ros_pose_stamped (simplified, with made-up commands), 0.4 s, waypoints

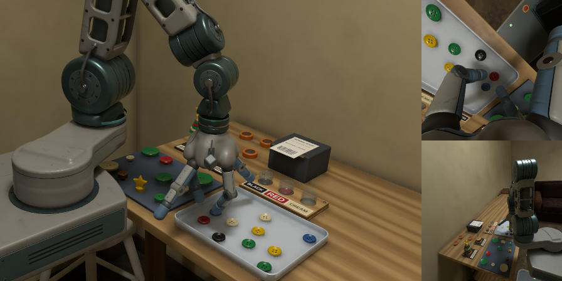R 317 -169 63, 0 0 -100, 4 100 0, 31, tips 0 -25 158, 124 0 138, 0 25 157, -124 0 138. Base. Camera -289 -740 560, 67 63 -40, 71 -70 6
pose: {position: {x: 0.3174, y: -0.1692, z: 0.0634}, orientation: {x: -0.019, y: -1.000, z: 0.002, w: 0.000}}
gripper: {position: 0.0310}
thumb: {thumb_x: 0.0000, thumb_y: -0.0251, thumb_z: 0.1576}
index: {index_x: 0.1240, index_y: 0.0000, index_z: 0.1381}
middle: {middle_x: 0.0000, middle_y: 0.0249, middle_z: 0.1574}
ring: {ring_x: -0.1239, ring_y: 0.0000, ring_z: 0.1383}
base: {forward: 0.0000, left: 0.0000, turn_left: 0.000}

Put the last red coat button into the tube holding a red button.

pose: {position: {x: 0.3205, y: -0.1586, z: 0.0453}, orientation: {x: -0.265, y: -0.964, z: 0.000, w: 0.000}}
gripper: {position: 0.0312}
thumb: {thumb_x: 0.0000, thumb_y: -0.0257, thumb_z: 0.1575}
index: {index_x: 0.1240, index_y: 0.0000, index_z: 0.1382}
middle: {middle_x: 0.0000, middle_y: 0.0250, middle_z: 0.1574}
ring: {ring_x: -0.1243, ring_y: 0.0000, ring_z: 0.1383}
base: {forward: 0.0000, left: -0.0001, turn_left: 0.000}
